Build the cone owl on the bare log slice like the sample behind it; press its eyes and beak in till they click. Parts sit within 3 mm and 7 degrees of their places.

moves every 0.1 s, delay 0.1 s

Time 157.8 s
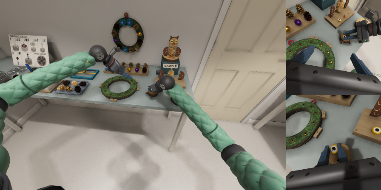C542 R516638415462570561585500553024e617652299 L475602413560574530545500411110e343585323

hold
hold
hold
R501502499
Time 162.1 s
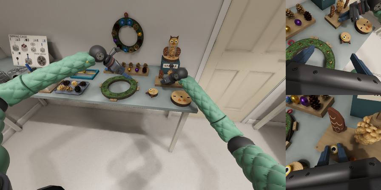C542 R542637442462569561585500553024e624642306 L475603413560574530545500411110e342585323

R499481498
R498479491
R493482481
R486489466
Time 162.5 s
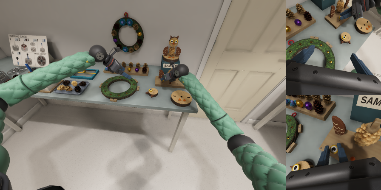C542 R541630439462569561585500553024e624640306 L475602413560574530545500411110e343585323

R479495453
R476498446
R476499444
R477501447e497518480
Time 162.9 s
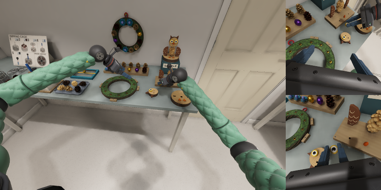C542 R532629421462569562585500553024e626645301 L475602413560574530545500411110e342585323

R480502454
R486503468
R493504482
R497503493
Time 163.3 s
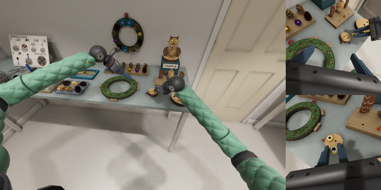C542 R525631405462569561585500553024e626651293 L475603413560574530545500411110e343586323

hold
hold
R501498499
R500498500
R496499506
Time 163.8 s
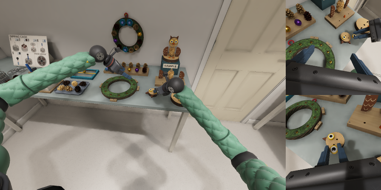C542 R525632404462569561585500553024e626652292 L475603413560574530545500411110e343586323

R492500513
R492500513
R495500509
R498503504
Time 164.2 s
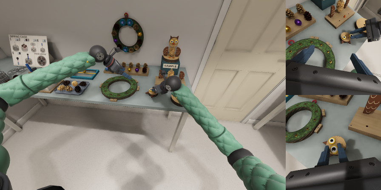C542 R522632409462569561585500553024e622651296 L475603413560574530545500411110e343586323

R500506500
R501508498
R501509499
R500512499
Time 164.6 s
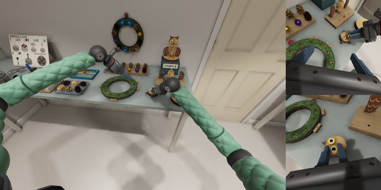C542 R521635409462569561585500553024e622652295 L475603413560574530545500411110e343586323

R500514499
R501509499
hold
hold
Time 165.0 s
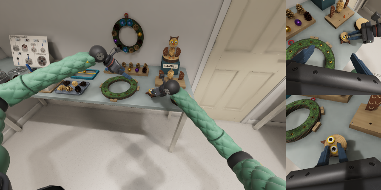C542 R521638410461568562585500553024e622654293 L475603414560574530545500411110e343586324

hold
R501503499
R501499499498500499510
hold
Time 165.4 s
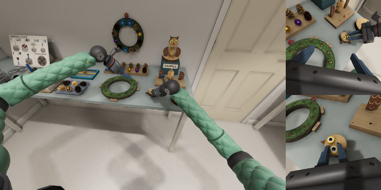C542 R521638410461569562585500553024e622653294 L475603414560574530545500411110e343586324

R501498499
hold
hold
hold
